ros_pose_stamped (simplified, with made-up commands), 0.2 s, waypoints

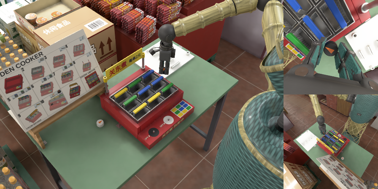R 674 -297 176, 0 -1 -100, 49 -87 1, 35. Base. Camera 79 664 1233, 41 -52 -75, -79 -61 0
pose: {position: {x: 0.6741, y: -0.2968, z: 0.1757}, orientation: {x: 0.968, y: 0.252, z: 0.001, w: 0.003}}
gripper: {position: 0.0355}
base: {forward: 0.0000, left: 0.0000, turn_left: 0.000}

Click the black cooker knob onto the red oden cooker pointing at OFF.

pose: {position: {x: 0.6208, y: -0.1910, z: 0.1957}, orientation: {x: 0.983, y: 0.184, z: 0.000, w: -0.002}}
gripper: {position: 0.0262}
base: {forward: -0.0001, left: 0.0000, turn_left: -0.001}
